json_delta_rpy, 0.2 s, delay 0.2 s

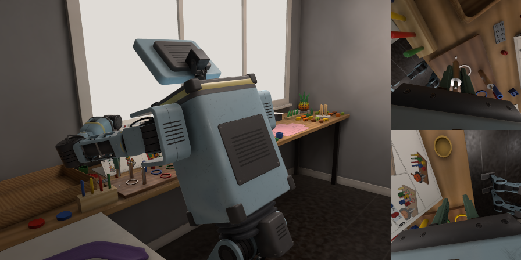R 450 -307 100, 0 1 -100, -100 1 0, 33. L 518 155 131, 0 -1 -100, 75 -66 1, 19. Base. Camera -692 778 584, 71 -67 -22, -69 -72 -4

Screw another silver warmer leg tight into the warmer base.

{"right": {"position": {"x": 0.0, "y": -10.2, "z": -1.6}, "rotation": {"roll": 0.1, "pitch": -0.1, "yaw": 1.6}}, "left": {"grip": 0.10}}
